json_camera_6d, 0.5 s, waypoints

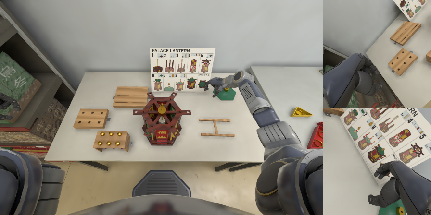R 317 -100 832, 0 54 84, -51 -73 47, 52, tips 15 13 124, 24 80 126, 6 80 126, -10 40 66, -21 39 60. L -560 19 479, -1 54 84, -26 81 -52, 11, tips 15 -28 125, 15 -66 126, 6 -43 74, -10 -40 66, -21 -39 60. Base. Head 0 57. Camera 749, 0 -54 -84
{"right": {"position": [0.317, -0.100, 0.832], "rotation": [-0.863, 0.426, -0.273, -0.506, -0.726, 0.465], "gripper": 0.052, "thumb": [0.015, 0.013, 0.124], "index": [0.024, 0.080, 0.126], "middle": [0.006, 0.080, 0.126], "ring": [-0.010, 0.040, 0.066], "little": [-0.021, 0.039, 0.060]}, "left": {"position": [-0.560, 0.019, 0.479], "rotation": [0.965, 0.227, -0.133, -0.263, 0.812, -0.521], "gripper": 0.011, "thumb": [0.015, -0.028, 0.125], "index": [0.015, -0.066, 0.126], "middle": [0.006, -0.043, 0.074], "ring": [-0.010, -0.040, 0.066], "little": [-0.021, -0.039, 0.060]}, "base": [0.000, 0.000, 0.000], "head": [0.001, 1.001]}

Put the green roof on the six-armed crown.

{"right": {"position": [0.317, -0.100, 0.832], "rotation": [-0.863, 0.425, -0.273, -0.505, -0.726, 0.466], "gripper": 0.052, "thumb": [0.015, 0.014, 0.124], "index": [0.024, 0.081, 0.126], "middle": [0.006, 0.080, 0.126], "ring": [-0.010, 0.040, 0.066], "little": [-0.021, 0.039, 0.059]}, "left": {"position": [-0.560, 0.019, 0.479], "rotation": [0.965, 0.227, -0.133, -0.263, 0.812, -0.522], "gripper": 0.011, "thumb": [0.015, -0.028, 0.125], "index": [0.015, -0.066, 0.126], "middle": [0.006, -0.043, 0.074], "ring": [-0.010, -0.040, 0.066], "little": [-0.021, -0.039, 0.059]}, "base": [0.033, -0.062, -0.003], "head": [0.003, 0.998]}
